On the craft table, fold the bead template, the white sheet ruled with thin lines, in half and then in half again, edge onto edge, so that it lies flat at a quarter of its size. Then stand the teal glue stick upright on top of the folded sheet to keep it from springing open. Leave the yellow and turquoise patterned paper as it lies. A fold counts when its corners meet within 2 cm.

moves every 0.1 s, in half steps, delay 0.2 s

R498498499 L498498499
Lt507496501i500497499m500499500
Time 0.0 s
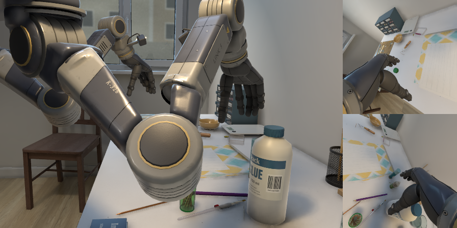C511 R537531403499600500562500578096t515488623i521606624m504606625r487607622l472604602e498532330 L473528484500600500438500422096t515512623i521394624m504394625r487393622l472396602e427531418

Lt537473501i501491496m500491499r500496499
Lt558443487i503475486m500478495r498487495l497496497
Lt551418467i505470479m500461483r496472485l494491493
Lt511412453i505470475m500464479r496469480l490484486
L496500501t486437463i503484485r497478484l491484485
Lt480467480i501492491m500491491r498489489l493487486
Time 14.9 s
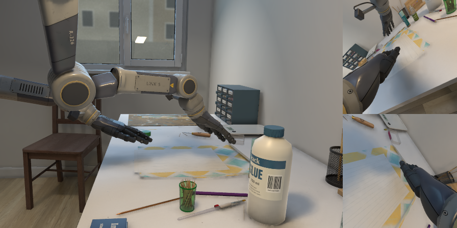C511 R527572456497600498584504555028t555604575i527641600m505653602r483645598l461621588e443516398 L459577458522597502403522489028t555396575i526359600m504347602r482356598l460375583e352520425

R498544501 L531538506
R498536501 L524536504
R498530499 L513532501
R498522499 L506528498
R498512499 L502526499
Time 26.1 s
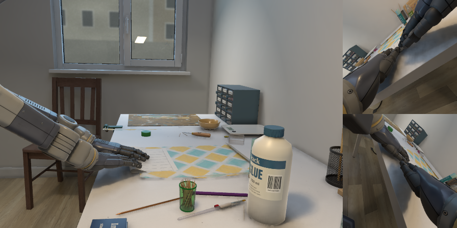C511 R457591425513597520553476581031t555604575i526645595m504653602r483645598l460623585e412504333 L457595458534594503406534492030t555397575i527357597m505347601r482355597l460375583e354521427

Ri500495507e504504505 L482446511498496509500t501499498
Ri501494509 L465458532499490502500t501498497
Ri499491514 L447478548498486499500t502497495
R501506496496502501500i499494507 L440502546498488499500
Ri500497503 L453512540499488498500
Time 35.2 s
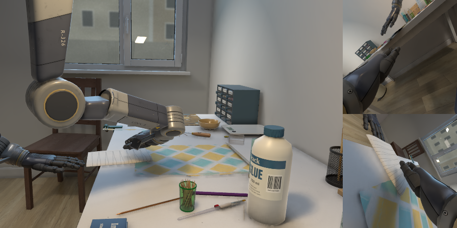C511 R480582458503593538433474570030t555604575i527643597m504653602r482645597l460623585e444521375 L402608463547588505412547490029t556396575i527357597m505347602r482355597l460375583e355518414

R490522524500484500500
R488528526500480500500 L502500499
R490528517500484500500 L515498496
R494524508 L533496493
R496520501500498500500 L551490490
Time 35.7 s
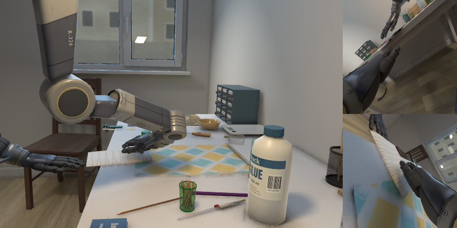C511 R478588464498593538424474560030t555604575i527643597m504653602r482645597l460623585e448520386 L403609463546588505412547490029t556396575i527357597m505347602r482355597l460375583e355518414

R498518499 L561480489
R499510498 L547462491
L530442496501498498500
Ri500500501 L524438498501496498500
L526442497500492500500
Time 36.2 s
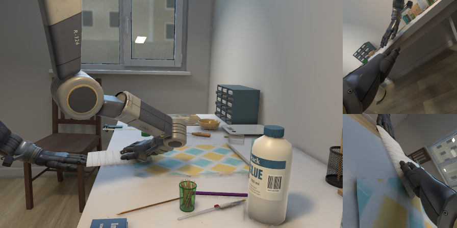C511 R477593464497593538423474559030t555604575i527644596m504653602r482645597l460623585e450519388 L415604462546589505412546490029t556396575i527357597m505347602r482355597l460375583e353517410

L536456496500484500500
Ri500499501 L545466496500480500500
L548470499501484502500
Rt501500500 L547470506501490504500
Ri500498501 L546470510498496507500
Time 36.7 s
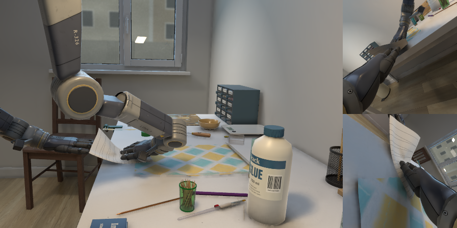C511 R477593464497593538423474559030t555604575i527644596m504653602r482645597l460623585e450519388 L425590461545589510413546480029t556396575i527357597m505347602r482355597l460375583e349512401

L549470511496500509500
Ri500498502 L551474513497500513500
L551476513496500516500
L544484511494500516500
L534492509496498516500
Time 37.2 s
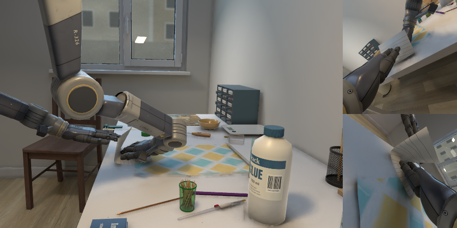C511 R477593464497593538424474559030t556604575i526643596m504653602r482645597l460623585e450519388 L438583464537592510411538476029t556396575i527357597m505347602r482355597l460375583e347514405

L518496505498498509500
L505498503499500502500
hold
Ri501498502
hold
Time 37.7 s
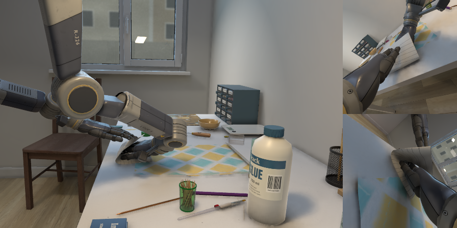C511 R477593464497593538423474559030t556604575i526644596m504653602r482645597l460623585e450519388 L446580466527596507407528474029t556396575i527357597m505347602r482355597l460375583e351516410

hold
hold
Ri501499503 L499502496
hold
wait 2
R498496501
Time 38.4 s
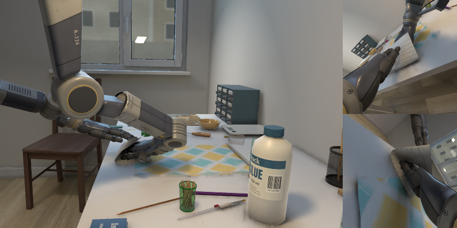C511 R477593464497593538424474559030t556604575i527644597m504653602r482645597l460623585e450519388 L446581466527596507407528475029t556396575i527357597m505347602r482355597l460375583e351516410

R498490501
R499488498
R501486498i500499500
R509486489494502500500i499501498
R521486480488504501500 Lm499502502
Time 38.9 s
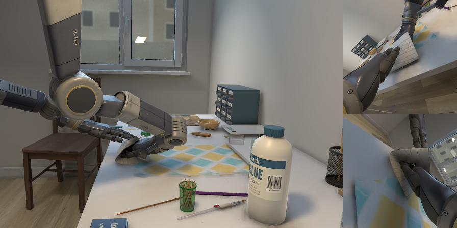C511 R477591464497593537423474559029t556604575i527642599m504653602r482644598l460623585e449519387 L446581466527596507407528475030t556396575i527357597m505346601r482355597l460375583e351516410

R533486470482504501500r500501500
R539484462476504502500
R543482459474506503500
R542482457473508501500r500499500
R540482456473508499500
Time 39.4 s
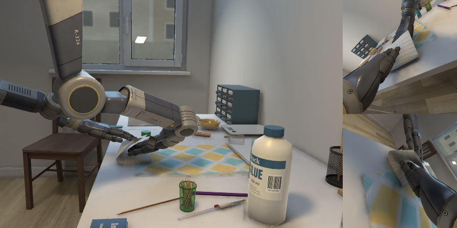C511 R485587456497598522426483565030t556604575i526643597m504653602r482646597l460623585e451519388 L446581466527596507407528475029t556396575i527357597m504347602r482355597l460375583e351516410

R540478456474508497500
R539474452477512492500
R535470447478516487500
R534468443479516485500e484506486 L500510500
R533470445481516484500 L502524499
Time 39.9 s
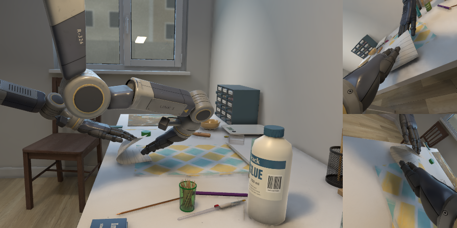C511 R497581442501600498433502574030t556604575i526643597m504653602r482645597l460623585e454519388 L446581466527596507407528475029t556396575i527357597m504347602r482355597l460375583e351516410

R524476458484512488500 L504530499
R517482471489508491500 L504530501
R508490485494506493500 L503528503500506500500
R503496495498502499500 L502522506500514500500
L502514508500518500500
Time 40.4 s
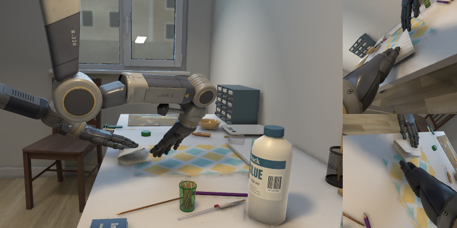C511 R505575430512598484443520580030t556604575i526643597m504653602r482645597l460623585e451520384 L447588466527596507407527475029t556396575i527357597m504347602r482355597l460375583e352518414

R498500499 L500510508500518500500
L499504504500512500500
L498500501
hold
hold
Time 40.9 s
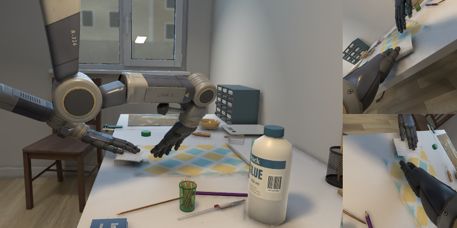C511 R505575430512598483443521580030t556604575i526643597m504653602r482645597l460623585e450520384 L448591468527596503405527488029t556396575i527357597m504347602r482355597l460375583e354520420

hold
hold
R498498501
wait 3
R500500506500492500500
R502502514502482501500
R504504522503474503500
R503506526504470505500
